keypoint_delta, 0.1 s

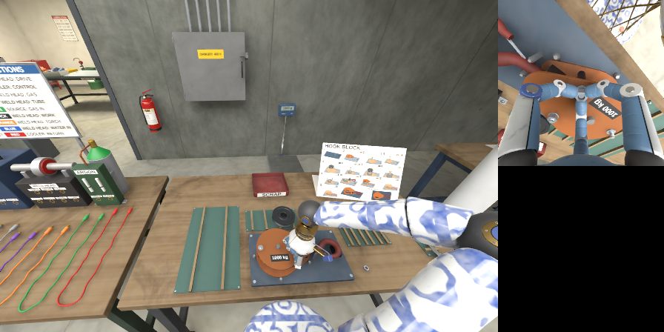R 179 673 340, 0 100 1, -97 0 -26, 12, tips 0 -13 132, 12 8 132, -12 8 132. Base. Camera 744, 0 60 80, 100 0 0

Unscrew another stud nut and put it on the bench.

R500497500485500505519501493t500505497i492495494m507495495 B500500500
